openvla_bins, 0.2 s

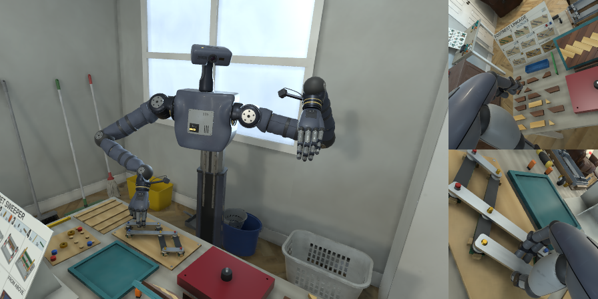R -357 322 1160, -7 96 29, 4 29 -96, 18, tips 15 31 124, 24 63 125, 6 63 125, -10 42 56, -22 42 51. L 249 4 852, -6 95 30, 27 -28 92, 96, tips 15 12 123, 21 -106 124, 4 -106 125, -13 -107 122, -28 -104 102. Base. Camera 718, 6 -95 -30

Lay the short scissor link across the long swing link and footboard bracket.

128 130 128 128 123 126 8 128 128 128 128 128 128 128 128 128 128 128 128 128 128 128 128 128 128 128 128 128 255 128 128 128 128 128 128 128 128 128 128 128 128 128 128 128 128 128 128
